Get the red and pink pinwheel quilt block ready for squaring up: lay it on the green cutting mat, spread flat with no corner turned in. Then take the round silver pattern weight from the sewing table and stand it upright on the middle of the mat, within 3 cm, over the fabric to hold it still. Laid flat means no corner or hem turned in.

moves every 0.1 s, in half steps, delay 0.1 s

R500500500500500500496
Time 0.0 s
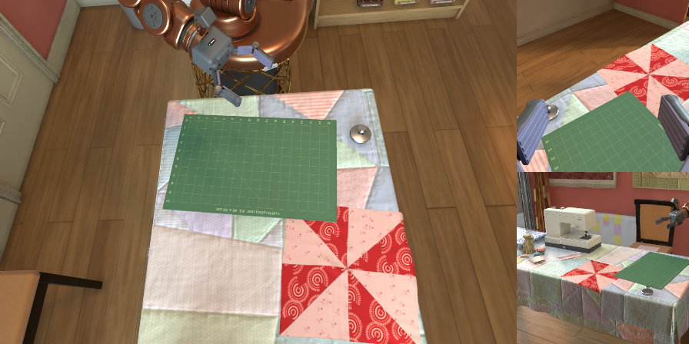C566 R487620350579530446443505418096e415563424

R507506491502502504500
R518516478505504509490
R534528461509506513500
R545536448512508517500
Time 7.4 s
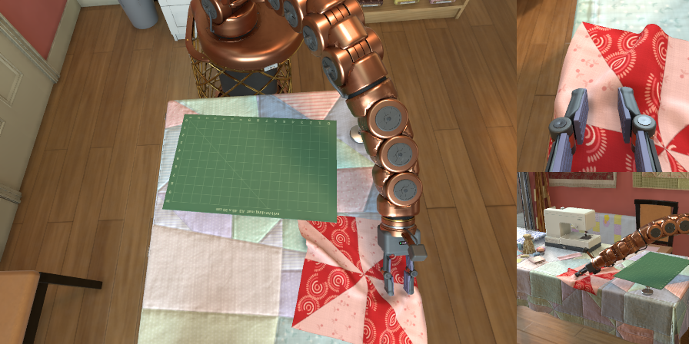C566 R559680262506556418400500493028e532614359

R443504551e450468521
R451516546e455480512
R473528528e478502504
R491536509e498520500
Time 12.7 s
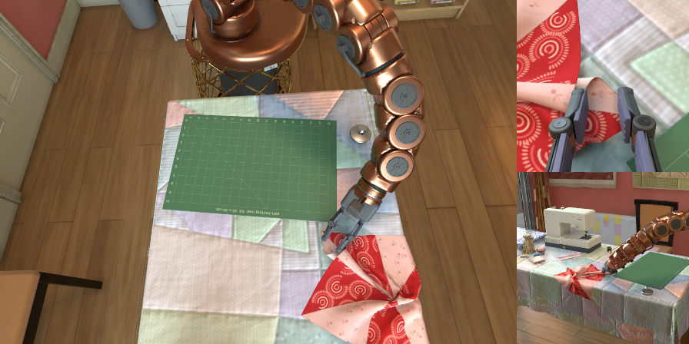C566 R529685286451561438422500562028e539608367

R500512500
R500500500
hold
hold
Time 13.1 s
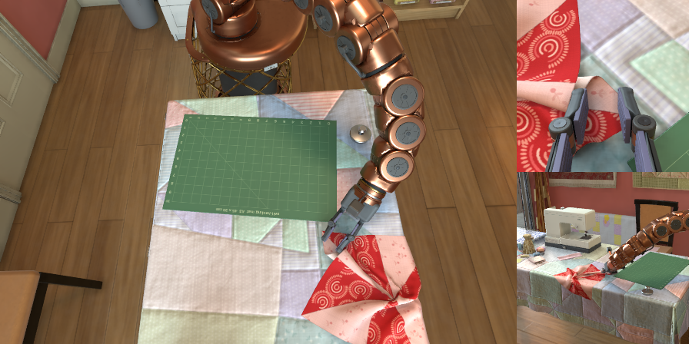C566 R529685286451561438422500562028e539609367

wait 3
R500504500
R500508500500500500490
R498508500500500500490
R498508502500500500490
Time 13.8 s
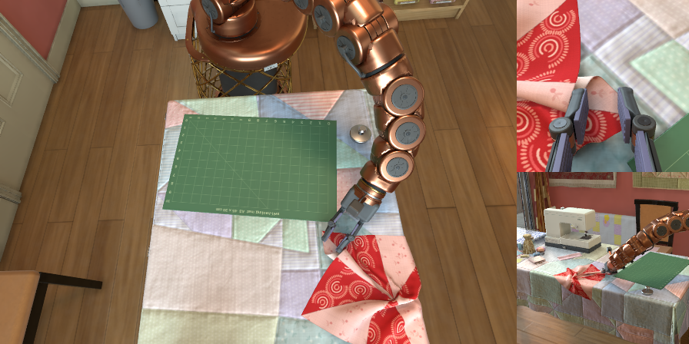C566 R529685286451561438422500562027e539609367

R498508502500500498490
R498508502502500498491
R498508502502500500492
R498508502502500500495
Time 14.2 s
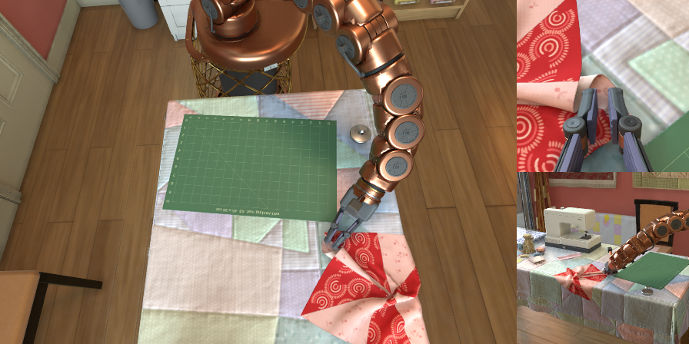C566 R529685287451561438422500562008e539609367

R496506504
R496504504
R494494503
R493480505
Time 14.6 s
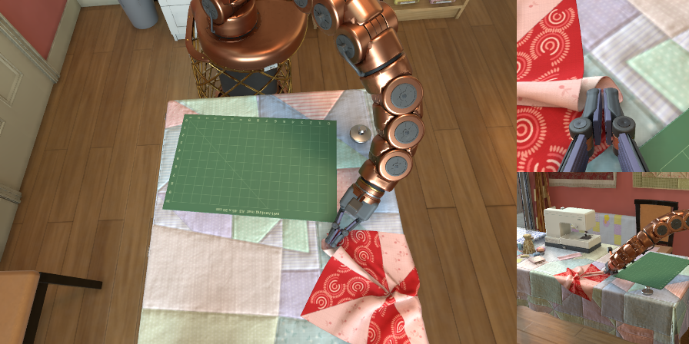C566 R529685287451561438422500562001e539608367

R493464507
R495458508
R496470504
hold
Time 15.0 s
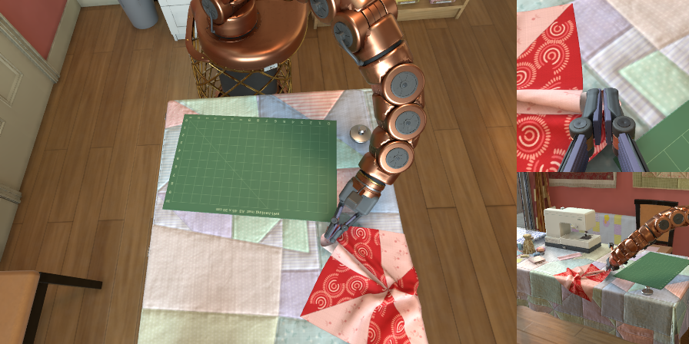C566 R527678289451561438421500562001e537602368

hold
hold
hold
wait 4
R489496515
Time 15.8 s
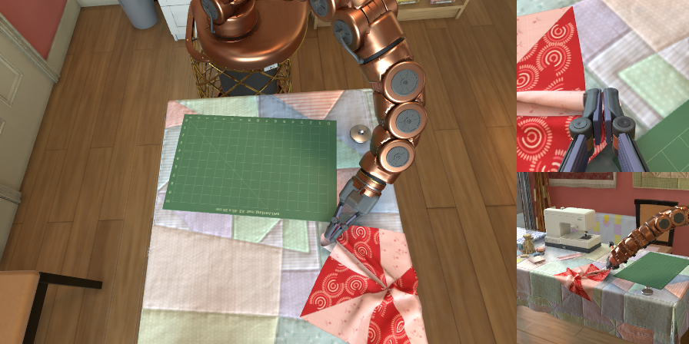C566 R527678289451561438422500562001e536601369

R477494532500502498500
R468492543
R461496551504504498500
R459496552504504496500
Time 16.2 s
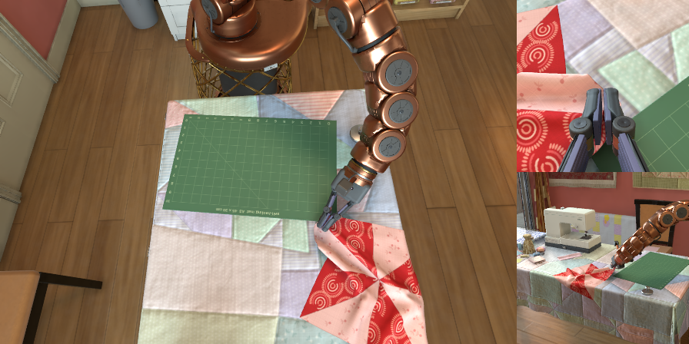C566 R522677295451561438422501562001e533597371

R457502552
R455502552506504497500
R453502554508504497500
R446506561509504495500
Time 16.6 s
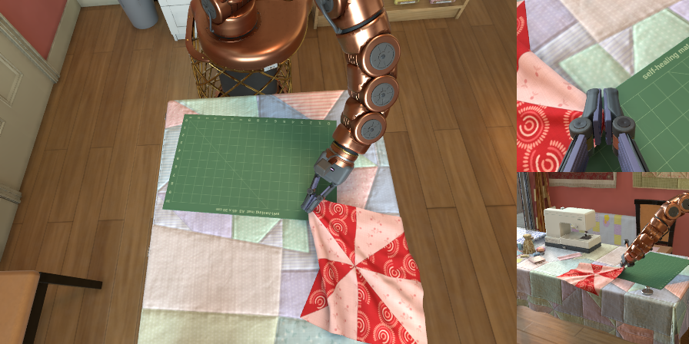C566 R513677307452564440423501564001e527589375

R440504565509504495500
R435506568511504493500e454466522
R433502568513506493500e450464521
R429498566513506491500
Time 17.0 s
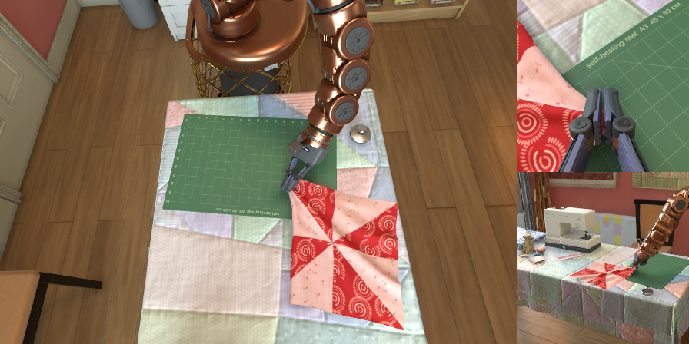C566 R501677320454569444424501565001e518582381

R431502566513504491500
R431500566513504491500
R431502566515506489500
R429500566515506489500
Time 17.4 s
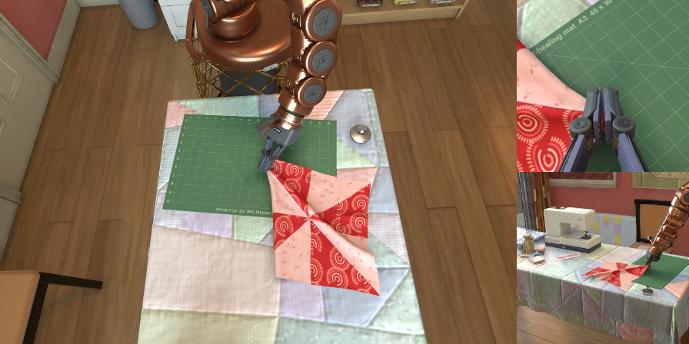C566 R487677334458576451425501566001e507575386

R428502561515504489500
R432504560515504489500e436476518
R437506552513504491500e444482515
R452510544511502491500e453488510
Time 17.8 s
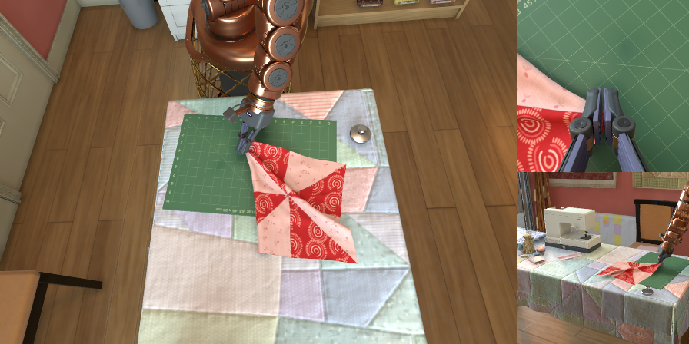C566 R472678347463583459427501568001e494569391

R465508529509502495500e466494503
R485516513506502497500e491506493
R498522500
R505524494
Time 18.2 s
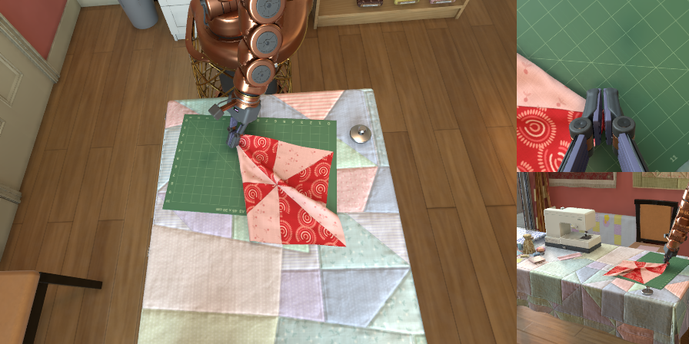C566 R466681352466586463427500569001e489568393

R507520495
R504512498
hold
hold
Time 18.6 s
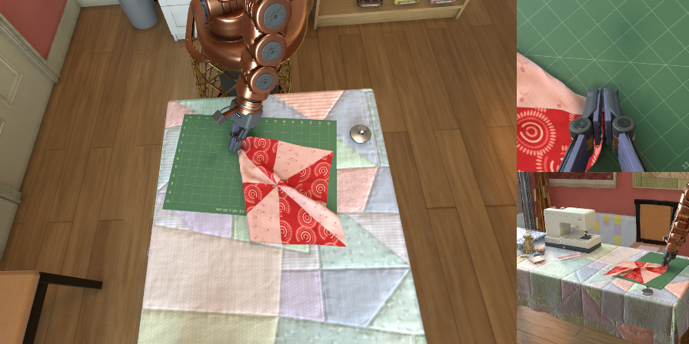C566 R467684351465586463428500569001e492572390

hold
R498498502500500500534
R496498504
R495498506
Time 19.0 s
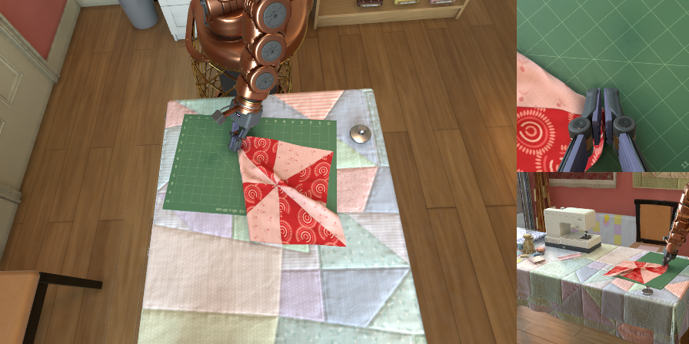C566 R467684352466586463428500569005e493571391

R493496505
R493496505
R496492502
R499476492
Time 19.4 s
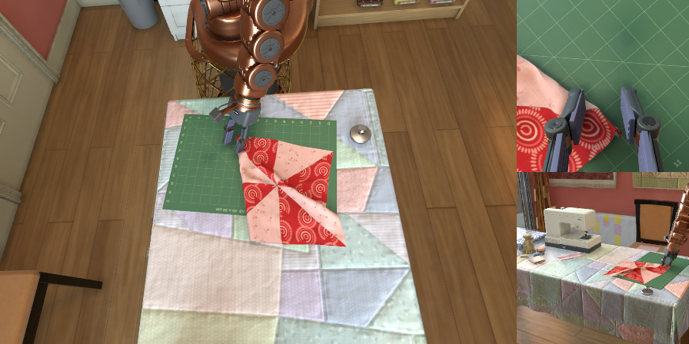C566 R466683353466587463427500569036e492571392

R504458480
R516442463498496500500
R529436449498492502500
R546456434496486504500
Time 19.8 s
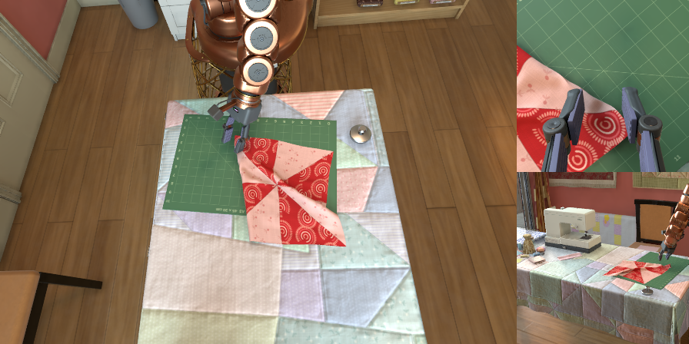C566 R468673347466586462426501567036e481564392

R564484424491480505497
R576498417489476505500e573518473
R578502421487474505500e575522477
R578500419488472503500e568522478
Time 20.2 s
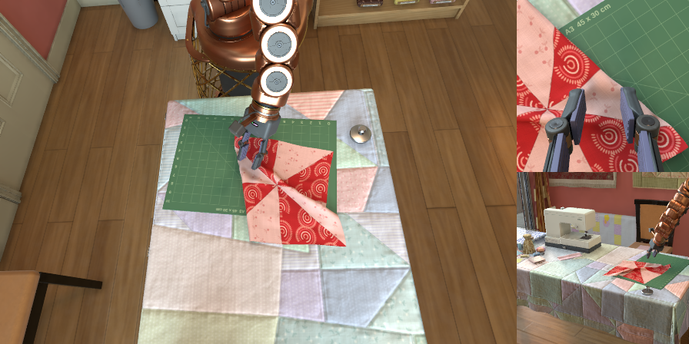C566 R481670331469584455418500557033e484564387

R578502421488472503500e562524478
R578502419488472503500e559526475
R580498419488472503497
R580500419488472503500
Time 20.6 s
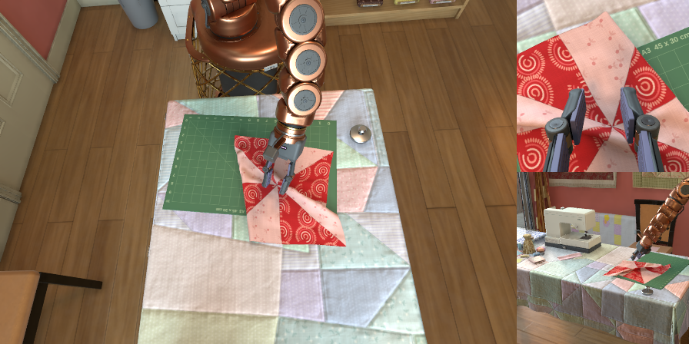C566 R497670315476579444408501540032e495569381

R580498417486472503497
R580502421488472503500
R578506423488472503500
R566528436490476501500
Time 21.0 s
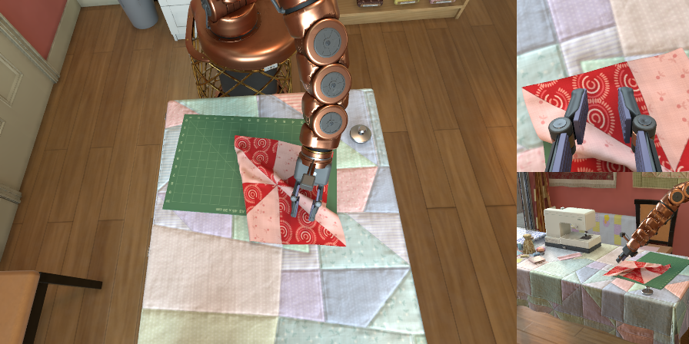C566 R513671298485575436403500523028e504576374

R551554451490482501500
R529560473
R513554493
R504538498
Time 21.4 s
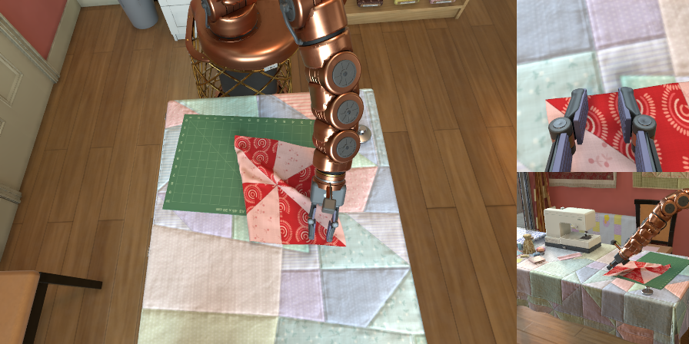C566 R521681289490572431401500513028e512588367

R504528500
R514516499
R530510499
R551508497
